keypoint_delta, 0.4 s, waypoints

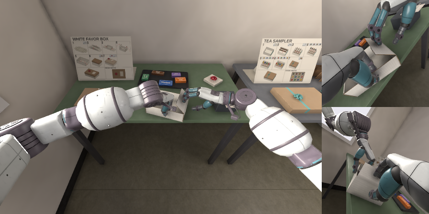R 159 515 506, -58 78 25, -71 -63 31, 52, tips 21 22 153, 30 92 154, 6 96 154. L 29 554 479, 0 100 2, -42 2 -91, 0, tips 21 -48 152, 28 -65 154, 6 -63 154. Base. Head 0 47. Camera 1383, 0 73 68, 100 0 0

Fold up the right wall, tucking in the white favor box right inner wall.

R454514520548513478546551476t500504500i500497500m500495500 L501500500499500500499500500t503470487i501522490m501510494 B500500500
